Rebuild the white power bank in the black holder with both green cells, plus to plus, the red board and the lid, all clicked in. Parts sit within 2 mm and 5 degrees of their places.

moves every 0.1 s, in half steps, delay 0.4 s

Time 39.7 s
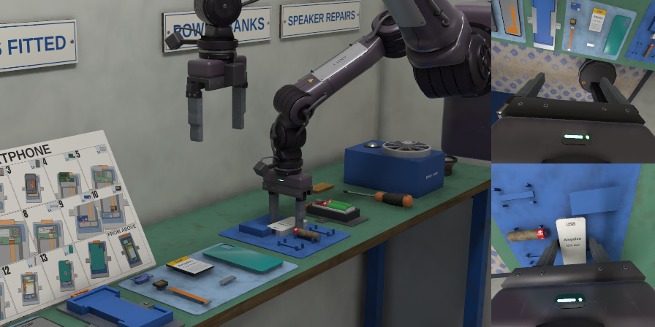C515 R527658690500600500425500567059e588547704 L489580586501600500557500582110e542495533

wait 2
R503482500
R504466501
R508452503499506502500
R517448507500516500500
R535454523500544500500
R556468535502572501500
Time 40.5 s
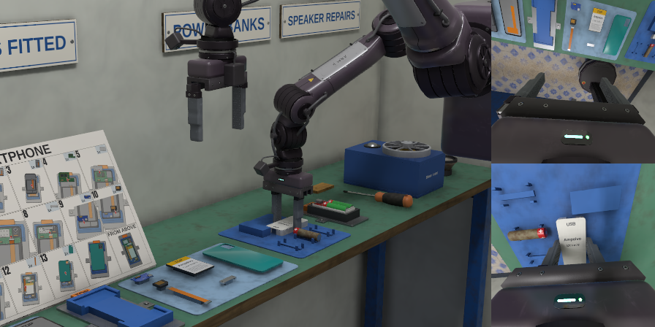C515 R527656690500600500425500567048e589546704 L489580586501600500557500582110e542495533

R572484544500588503500
R577496548499594502500
R577500548499598502500
R575500546500598503500
R572502544500592503500
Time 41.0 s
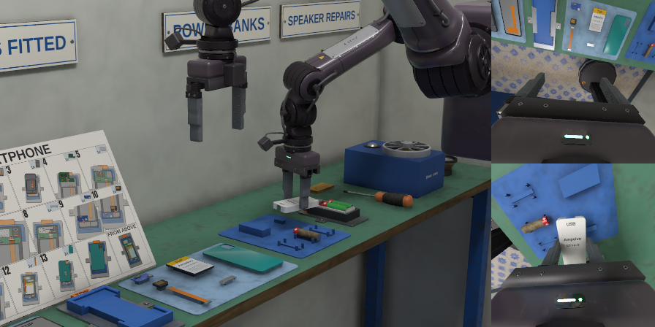C515 R534645694499600501451499587048e598540714 L489580586501600500557499582110e542495533

R565504539499582502500e562510527
R546506528499560502500
R529510518500536500500
R514510508500518500500
R503508502
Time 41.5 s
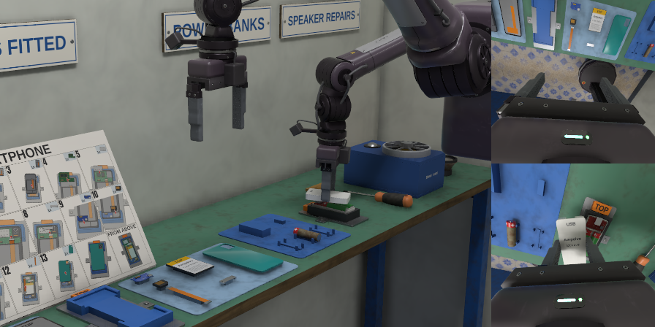C515 R554645707497600502538499592048e619544728 L489580586501600500557500582110e542495533

R501506498
hold
R503500500
hold
hold
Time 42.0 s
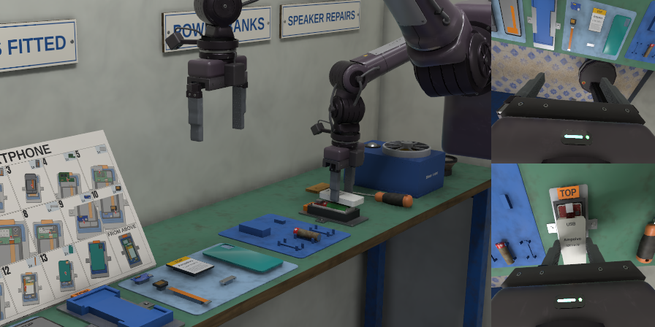C515 R561647712497600502566500575048e626546731 L489580586501600500557500582110e542495533

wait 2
R495500504498500499500
R490502510
R488504513498500496500
R487506515498500496500
R490506510498500499500
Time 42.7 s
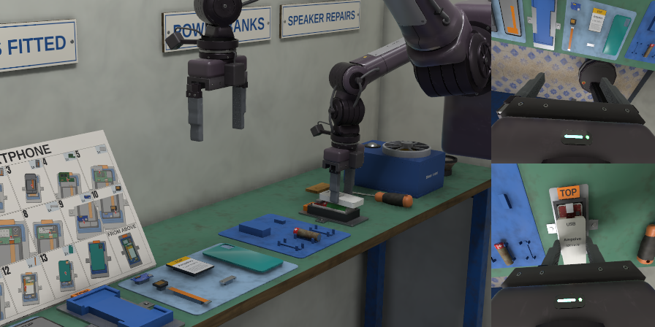C515 R561648712498600502565500576048e626546731 L489580586501600500557500582110e542495533

R497506505
R502506501
R503504500
R501502498
R501502496
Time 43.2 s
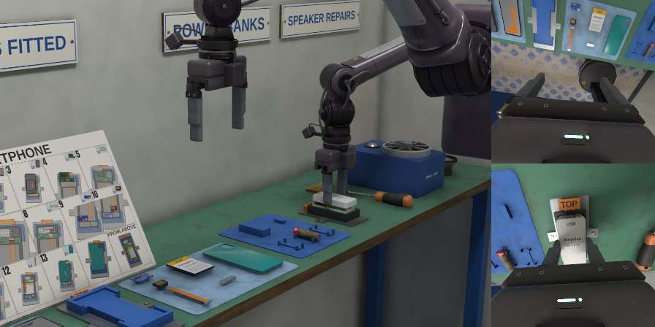C515 R557649715500600500566500576048e622547730 L489580586501600500557500582110e542495533

R501502496502500501500
R504504498502500504500
R503502502502500504500
R500502503
R500504500498500499500
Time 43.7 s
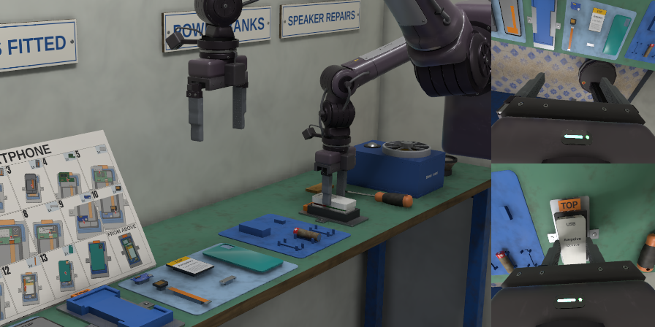C515 R557650715499600501566500575048e622547729 L490580586501600500557500582110e542495533

R503506500496500495500
hold
hold
hold
R503508500
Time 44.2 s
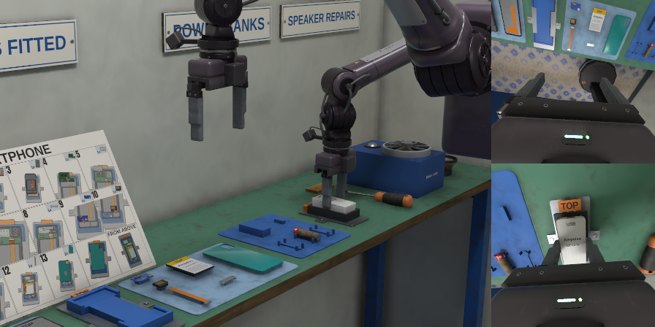C515 R557652715499600501566500575048e622548730 L490580586501600500557500582110e542495533

R503514500
R503518500
R503522500
R503524500
hold
R503522500500500500500
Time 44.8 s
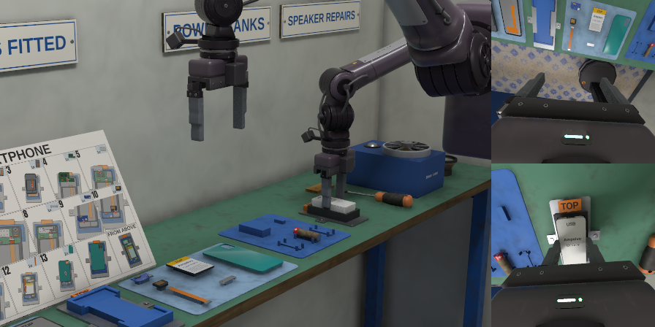C515 R557652715500600500566500575048e621548729 L490580586501600500557500582110e542495533

hold
R503520500500500500510
R503512500
R504502501
R503500500
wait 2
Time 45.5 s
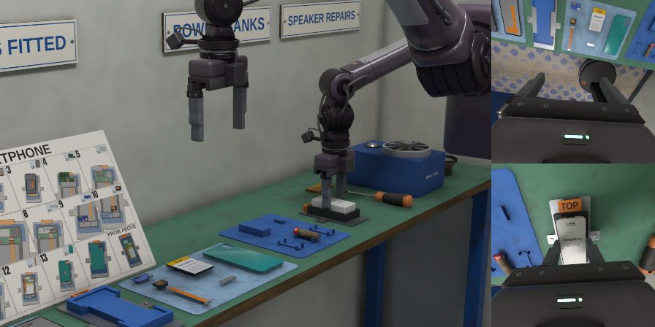C515 R557652715500600500565500576048e621549729 L490580586501600500558500582110e542495533

hold
hold
hold
hold
R503500500
